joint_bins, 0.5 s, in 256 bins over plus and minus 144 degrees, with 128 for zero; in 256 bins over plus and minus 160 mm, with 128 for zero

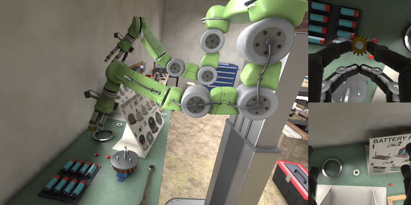R joints 15 -3 88 54 133 130 -137, 602 -337 433, 55 -15 -82, -26 -97 0, 126, tips 18 -74 147, 18 74 147, -18 74 147, -18 -74 147. L joints -18 -8 75 41 140 107 -108, 597 60 206, 35 -1 -94, -2 -100 0, 17, tips 19 16 147, 18 -18 148, -18 -6 143, -18 6 143. Torso joints 818. Base. Camera 391 665 564, -4 -93 -36, -100 2 8

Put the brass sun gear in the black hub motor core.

128 129 127 127 128 127 129 255 128 128 128 128 128 128 128 128 128 128 128 128 128 129 127 127 128 128 128 6 128 128 128 128 128 128 128 128 128 128 128 128 128 64 75 141
